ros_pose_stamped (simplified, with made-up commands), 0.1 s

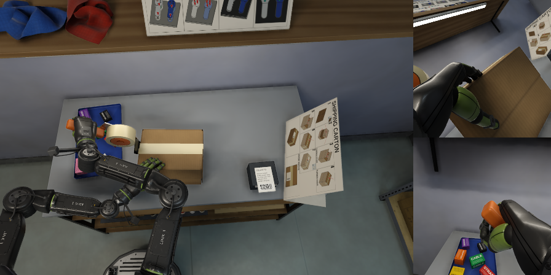R 625 94 339, 39 60 -70, 91 -12 41, 0, tips 11 53 110, 19 34 95, 6 38 67, -10 32 66, -20 31 70. L 490 -195 172, 55 -48 -68, -51 45 -73, 96, tips 15 9 124, 21 -103 125, 4 -103 125, -13 -103 122, -28 -102 103. Base. Camera 135 -388 1237, 44 -1 -90, -2 -100 1
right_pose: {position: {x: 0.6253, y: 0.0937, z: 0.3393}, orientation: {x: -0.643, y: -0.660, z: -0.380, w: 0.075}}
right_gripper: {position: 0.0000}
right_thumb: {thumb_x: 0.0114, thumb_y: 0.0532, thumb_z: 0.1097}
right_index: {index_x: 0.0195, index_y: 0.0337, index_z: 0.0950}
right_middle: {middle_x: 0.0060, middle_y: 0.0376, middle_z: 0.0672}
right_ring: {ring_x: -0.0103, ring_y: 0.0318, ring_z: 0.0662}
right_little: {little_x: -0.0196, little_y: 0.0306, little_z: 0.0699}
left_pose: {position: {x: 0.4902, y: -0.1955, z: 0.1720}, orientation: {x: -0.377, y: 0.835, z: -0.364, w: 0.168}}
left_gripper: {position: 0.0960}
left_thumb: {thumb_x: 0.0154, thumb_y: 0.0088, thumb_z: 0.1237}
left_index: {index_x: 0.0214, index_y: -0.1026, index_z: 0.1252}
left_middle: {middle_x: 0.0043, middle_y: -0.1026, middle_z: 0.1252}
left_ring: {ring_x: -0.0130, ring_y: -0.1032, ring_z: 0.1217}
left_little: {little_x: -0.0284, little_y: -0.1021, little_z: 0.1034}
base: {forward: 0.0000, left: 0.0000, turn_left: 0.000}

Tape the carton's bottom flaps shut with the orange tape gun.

right_pose: {position: {x: 0.6269, y: 0.0897, z: 0.3166}, orientation: {x: -0.646, y: -0.672, z: -0.359, w: 0.055}}
right_thumb: {thumb_x: 0.0193, thumb_y: 0.0684, thumb_z: 0.1004}
right_index: {index_x: 0.0185, index_y: 0.0280, index_z: 0.0900}
right_middle: {middle_x: 0.0060, middle_y: 0.0389, middle_z: 0.0613}
right_ring: {ring_x: -0.0120, ring_y: 0.0331, ring_z: 0.0587}
right_little: {little_x: -0.0178, little_y: 0.0301, little_z: 0.0685}
left_pose: {position: {x: 0.4914, y: -0.1936, z: 0.1603}, orientation: {x: -0.385, y: 0.840, z: -0.347, w: 0.160}}
left_gripper: {position: 0.0811}
left_thumb: {thumb_x: 0.0153, thumb_y: 0.0089, thumb_z: 0.1237}
left_index: {index_x: 0.0211, index_y: -0.0890, index_z: 0.1281}
left_middle: {middle_x: 0.0036, middle_y: -0.0890, middle_z: 0.1263}
left_ring: {ring_x: -0.0130, ring_y: -0.1034, ring_z: 0.1217}
base: {forward: 0.0000, left: -0.0001, turn_left: -0.001}
